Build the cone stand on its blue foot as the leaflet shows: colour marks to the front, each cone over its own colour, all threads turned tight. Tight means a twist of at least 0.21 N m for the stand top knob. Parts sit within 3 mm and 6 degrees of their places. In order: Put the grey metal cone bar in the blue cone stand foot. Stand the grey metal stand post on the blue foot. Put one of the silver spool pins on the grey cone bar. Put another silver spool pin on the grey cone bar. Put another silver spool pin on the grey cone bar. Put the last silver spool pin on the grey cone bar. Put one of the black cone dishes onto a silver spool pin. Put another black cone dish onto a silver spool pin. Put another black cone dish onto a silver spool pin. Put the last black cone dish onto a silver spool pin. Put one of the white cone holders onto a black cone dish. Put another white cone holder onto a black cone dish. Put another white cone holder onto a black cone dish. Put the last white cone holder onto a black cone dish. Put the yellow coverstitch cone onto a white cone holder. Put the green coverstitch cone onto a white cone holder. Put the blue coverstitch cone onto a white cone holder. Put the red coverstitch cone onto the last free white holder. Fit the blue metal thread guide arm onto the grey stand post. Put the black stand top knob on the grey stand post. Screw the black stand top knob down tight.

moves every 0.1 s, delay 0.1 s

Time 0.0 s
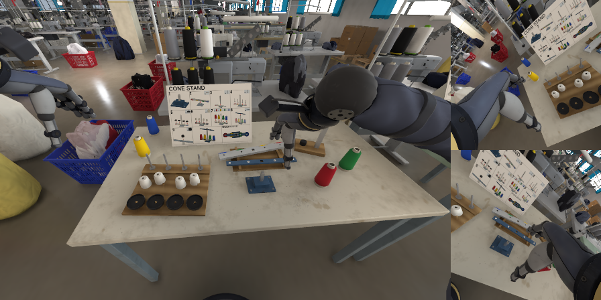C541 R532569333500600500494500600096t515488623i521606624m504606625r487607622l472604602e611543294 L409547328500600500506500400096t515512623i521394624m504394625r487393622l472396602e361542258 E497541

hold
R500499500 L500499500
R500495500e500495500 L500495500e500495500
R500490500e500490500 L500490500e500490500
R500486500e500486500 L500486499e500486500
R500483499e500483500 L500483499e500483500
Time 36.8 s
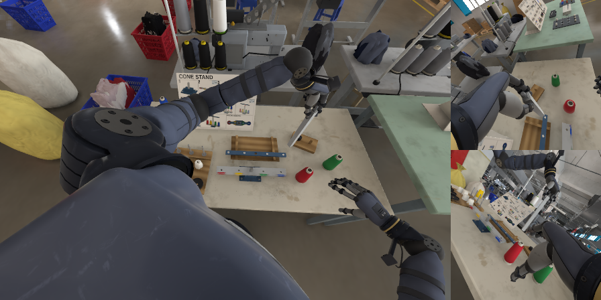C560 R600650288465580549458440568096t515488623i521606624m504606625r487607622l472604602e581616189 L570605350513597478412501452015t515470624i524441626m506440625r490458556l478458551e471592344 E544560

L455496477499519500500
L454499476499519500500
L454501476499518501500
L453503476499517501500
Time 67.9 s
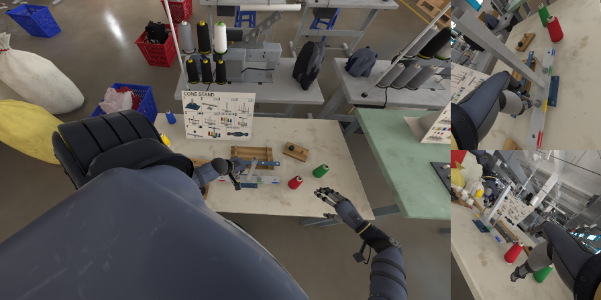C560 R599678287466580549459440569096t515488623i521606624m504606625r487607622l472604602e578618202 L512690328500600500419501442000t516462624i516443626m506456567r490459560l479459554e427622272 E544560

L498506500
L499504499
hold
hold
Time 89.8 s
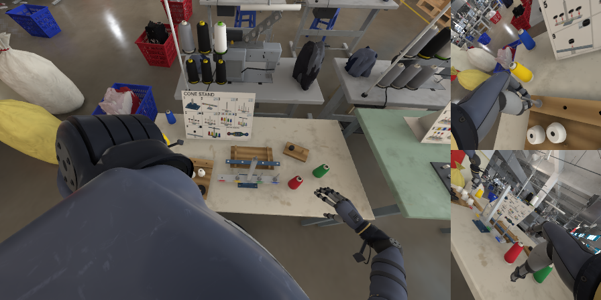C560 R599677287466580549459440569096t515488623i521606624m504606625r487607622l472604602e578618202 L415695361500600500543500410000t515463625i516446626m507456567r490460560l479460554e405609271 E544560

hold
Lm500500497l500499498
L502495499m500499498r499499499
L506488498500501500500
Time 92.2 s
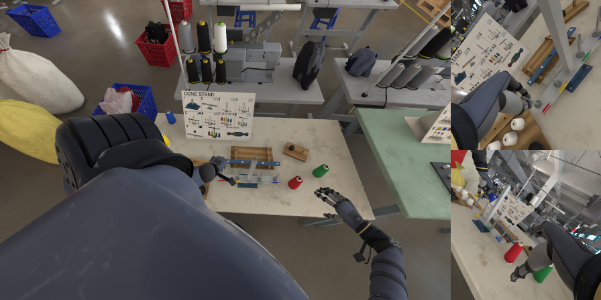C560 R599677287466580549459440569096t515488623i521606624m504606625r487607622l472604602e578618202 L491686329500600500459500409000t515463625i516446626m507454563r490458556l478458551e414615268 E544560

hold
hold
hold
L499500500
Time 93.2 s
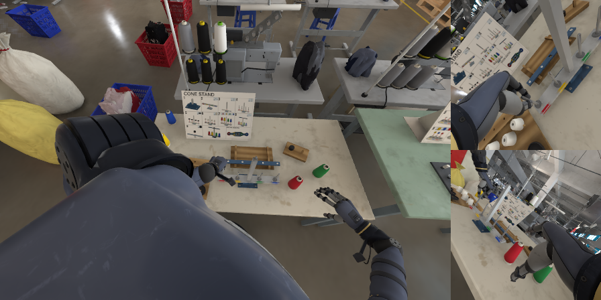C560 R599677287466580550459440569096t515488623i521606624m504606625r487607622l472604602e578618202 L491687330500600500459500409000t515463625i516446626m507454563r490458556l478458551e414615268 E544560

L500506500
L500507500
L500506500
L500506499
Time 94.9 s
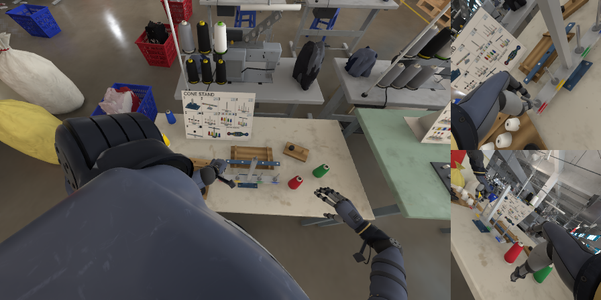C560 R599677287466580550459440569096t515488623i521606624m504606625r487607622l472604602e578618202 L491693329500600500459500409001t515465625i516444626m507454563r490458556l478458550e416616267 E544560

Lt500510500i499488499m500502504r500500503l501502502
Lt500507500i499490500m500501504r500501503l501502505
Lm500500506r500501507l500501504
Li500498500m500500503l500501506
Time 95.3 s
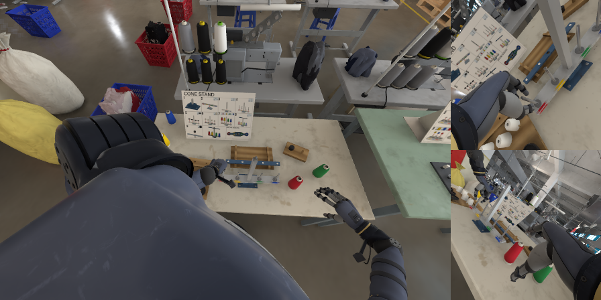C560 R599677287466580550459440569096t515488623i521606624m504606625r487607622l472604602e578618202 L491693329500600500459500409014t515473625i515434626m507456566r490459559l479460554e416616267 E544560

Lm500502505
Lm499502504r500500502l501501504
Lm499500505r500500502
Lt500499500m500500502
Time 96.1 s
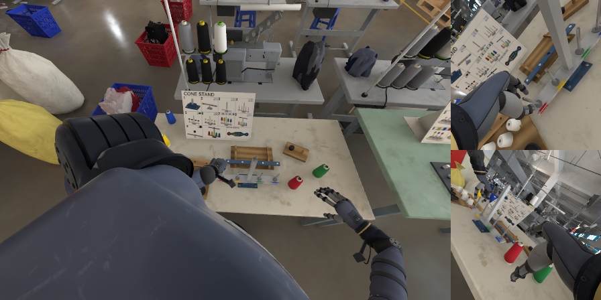C560 R599677287466580549459440569096t515488623i521606624m504606625r487607622l472604602e578618202 L491690329500600500459500409014t515473625i515433626m506457574r490459566l479461559e415616267 E544560

L499482500
L498486499
L498492499
L499498500
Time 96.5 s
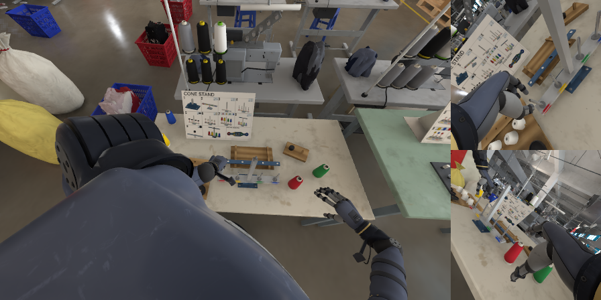C560 R599677287466580549459440569096t515488623i521606624m504606625r487607622l472604602e578618202 L490684329500600500459500409014t515473625i515433626m506457574r490459566l479461559e413614267 E544560

L499502500
hold
L500501500
hold
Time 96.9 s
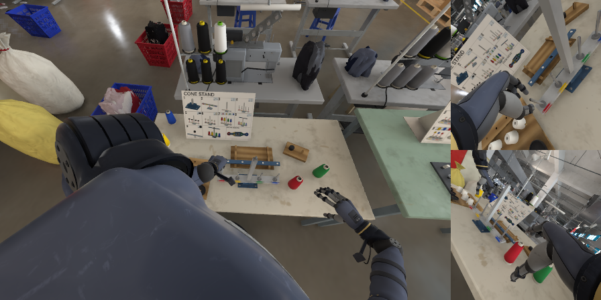C560 R599677287466580549459440569096t515488623i521606624m504606625r487607622l472604602e578618202 L490684329500600500459500409014t515473625i515433626m506457574r490459566l479461559e412614267 E544560

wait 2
Lt500504500i500495501m500500504
Lt500516502i500482502m499496521
Lt500529501i503471501m498475543
Lt500533499i506469498m499451546
Lt500525496i506479496m500443529
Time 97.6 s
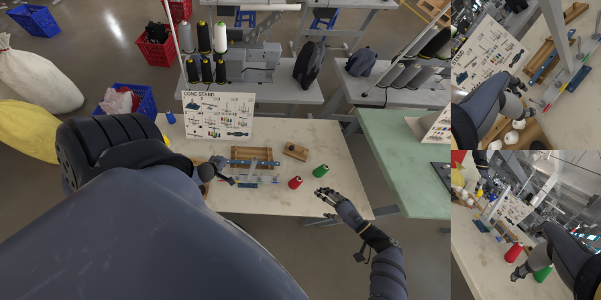C560 R599677287466580549459440569096t515488623i521606624m504606625r487607622l472604602e578618202 L490684329500600500459500409038t515487627i516416628m505453596r490459566l479461559e412614267 E544560

Li506490498m502463509
Li503495499m502480500
hold
hold
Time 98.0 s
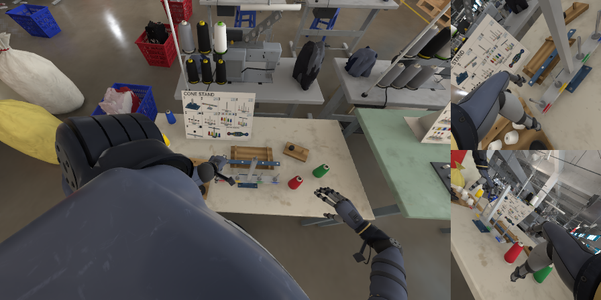C560 R599677287466580549459440569096t515488623i521606624m504606625r487607622l472604602e578618202 L490684329500600500459500409096t515512623i523396625m506398625r490459566l479461559e412614267 E544560

hold
hold
L491503498501500501500t500489502i501507501m500506500e494495500
L481506496501500502500i501512501m500512500
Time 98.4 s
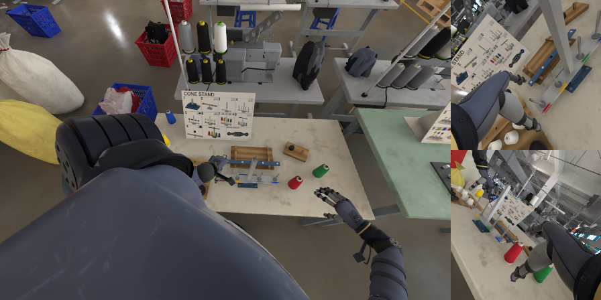C560 R599678287466580549459440569096t515488623i521606624m504606625r487607622l472604602e578618202 L490684329500600500459500409096t515512623i523396625m507394625r490459566l479461559e412614267 E544560

L470511493502500504500m500512500
L463514489502500505500t500495500m500505500
L462518480503500506500t500496500i500499499m500504500
L464521474503500507500i500500499
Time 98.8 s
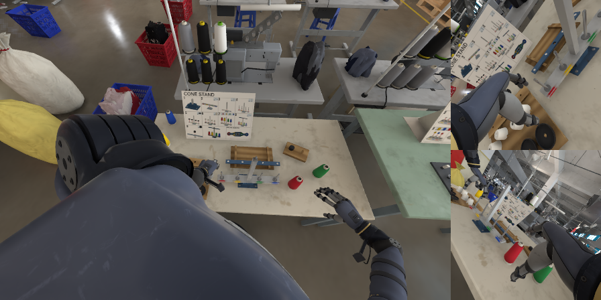C560 R599678287466580549459440569096t515488623i521606624m504606625r487607622l472604602e578618202 L476689325494600503459500409079t515500625i524408626m507406625r490459566l479461559e407609263 E544560

L471523473503500506500t500498500r500500499
L478522477502500505500t500493501i499504500m500504500r500500497l500499498e506495475
L485520483501500504500t500498500i500501500m500501500r500501500l500499500e503498490
L491516491501500502500t500501500l500500501e500500500
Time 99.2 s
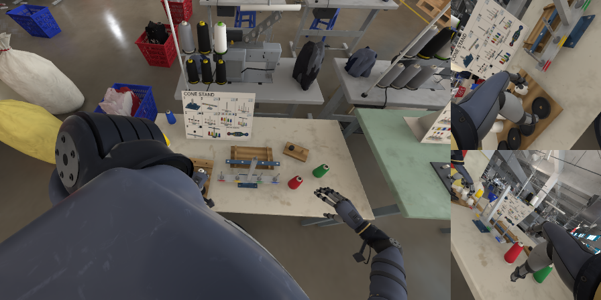C560 R599678287466580550459440568096t515488623i521606624m504606625r487607622l472604602e578618203 L463699315485599506459500409071t515496625i524410625m506410625r490459564l479461558e407605251 E544560

L495511497t500503499r500500502e500502503
L498506500i500499500m500499500
L500503500
hold
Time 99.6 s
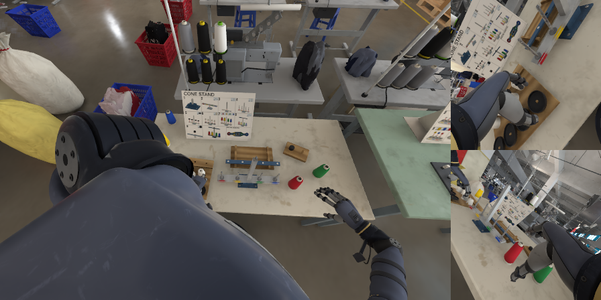C560 R599677287466580549459440569096t515488623i521606624m504606625r487607622l472604602e578618202 L462703313485599507459500409074t515498624i524409625m506409625r490460566l479461560e408605250 E544560

hold
hold
L500508501
L500516501e506507506
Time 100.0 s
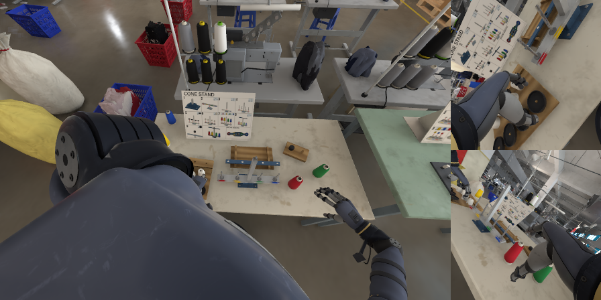C560 R599677287466580549459440569096t515488623i521606624m504606625r487607622l472604602e578618202 L462705313484599507459500409074t515498624i524409625m506409625r490460566l479461560e409606251 E544560

L500517501e505507509
L500514500e504506508
L500510500e503505504
L500506500e503503502
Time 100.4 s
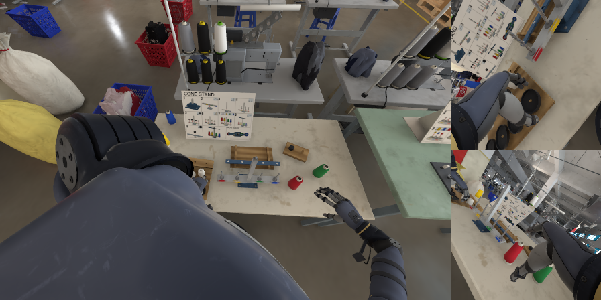C560 R599678287466580550459440569096t515488623i521606624m504606625r487607622l472604602e578618202 L462711313484599507459500409074t515498624i524409625m506409625r490460566l479461560e410609253 E544560

hold
hold
hold
L500500500t500495500i500504500m500504500
Lt500494500i500505500m500505500
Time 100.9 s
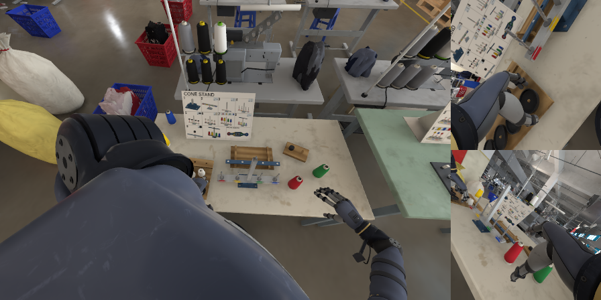C560 R599678287466580550459440569096t515488623i521606624m504606625r487607622l472604602e578618202 L462712313485599507459500409074t515498624i524409625m506409625r490460566l479461560e411609254 E544560

Lt500494500i500505500m500505500
Lt500494500i500505500m500505500
Lt500495500i500505500m500505500
Lt500495500i500505500m500505500
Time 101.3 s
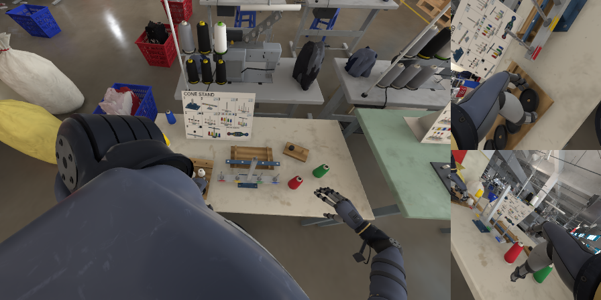C560 R599678287466580550459440568096t515488623i521606624m504606625r487607622l472604602e578618202 L462712313485599507459500409061t515491624i524415625m506415625r490460566l479461560e411609254 E544560

Lt500501500i500505500m500505500
Lt500501500i500505500m500505500
Li500501500m500501500
Lt500493500m500501500r500500499l500500499
Lt501487500i500501500m500502499r500500497l500500497
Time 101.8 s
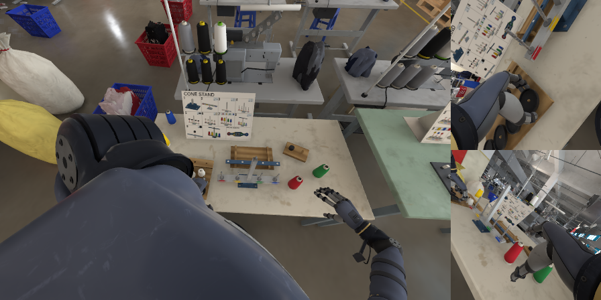C560 R599678287466580549459440569096t515488623i521606624m504606625r487607622l472604602e578618202 L462712313485599507459500409057t515492624i524420625m506420626r490460566l479461560e411609254 E544560

Lt501485499i499505499m500504499l501500497
L500498500t501487499i499506499r500500497
L500490501i499507499m500506499r500500497l501499497
L501481502t500488499
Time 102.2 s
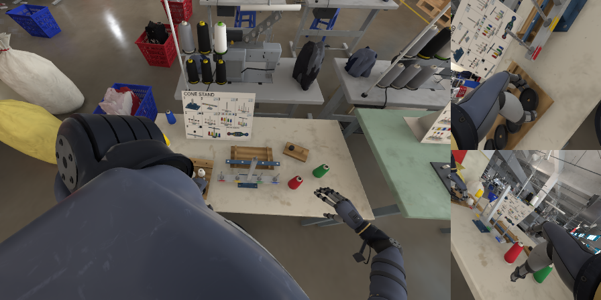C560 R599678287466580550459440568096t515488623i521606624m504606625r487607622l472604602e578618202 L462711313484599507459500409054t515489624i524420625m506420625r490460563l479461557e411609254 E544560

L506471506r500500497
L513464509500501500500r500500497l500500498
L524464507
L534468502500501500500r499499497l500500498e502506509
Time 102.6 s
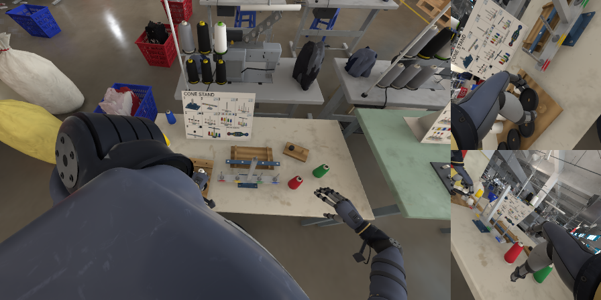C560 R600678287466580550459440568096t515488623i521606624m504606625r487607622l472604602e578618202 L466698316485599508458500409054t515489624i524420625m506420625r491460560l479460554e406605256 E544560

L541473496500502500500e511511504
L544477489500502501500e519514497
L545480484500502500500r500499499l500499499e524515494
L545483482500502500500e522516503
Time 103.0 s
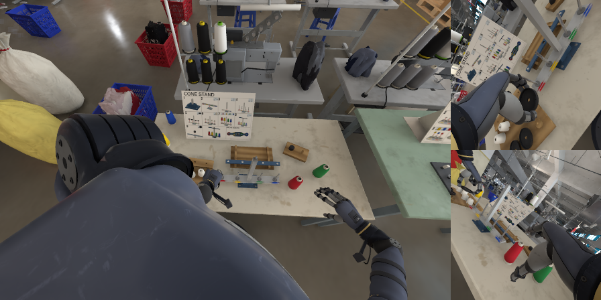C560 R599678287466580549459440569096t515488623i521606624m504606625r487607622l472604602e578618202 L484686313484598508456500410054t515489624i524420625m506420625r490459557l479460552e410609257 E544560

L545485481500503500500e521518513
L546486482500503500500r500499499l500499499e524518515
L547488483499503500500e529519520
L548489485499503500500e532520528
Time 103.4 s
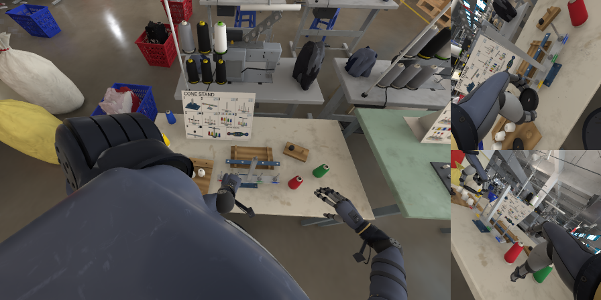C560 R600678287466580549459440569096t515488623i521606624m504606625r487607622l472604602e578618202 L504680305485598509452500412054t515489624i524420625m506420625r490458556l478458551e420617260 E544560

L549490491500503500500e536520535
L549492498500503500500e541517540
L547496510499503500500e542512544
L543499523499503500500e540508536
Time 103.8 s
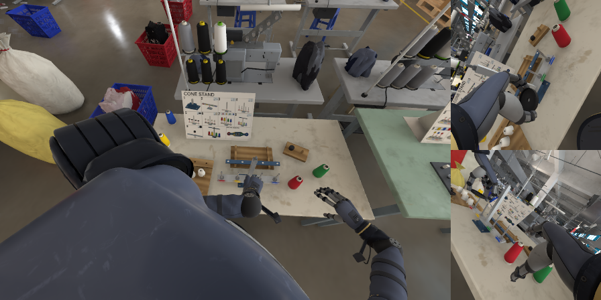C560 R599678287466580550459440569096t515488623i521606624m504606625r487607622l472604602e578618202 L526676302485598510449500414054t515489624i524420625m506420625r490458556l478458551e436625275 E544560

L535503534500503499500e532503530
L527505539500503499500e523499531
L517507539e515497528
L510508535499501500500
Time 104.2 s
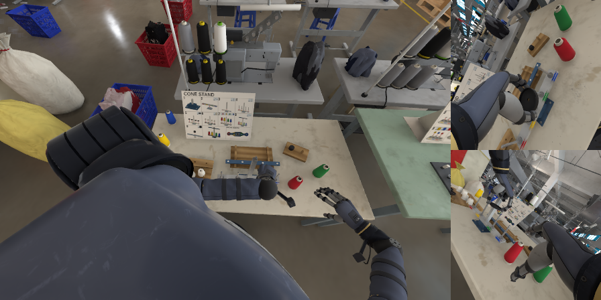C560 R599678287466580549459440569096t515488623i521606624m504606625r487607622l472604602e578618202 L540677317485598510445500416054t515489624i524420625m506420625r490458556l478458551e451627289 E544560

L505509526500501499500
L502508516500501499500
L500507507
L500505502
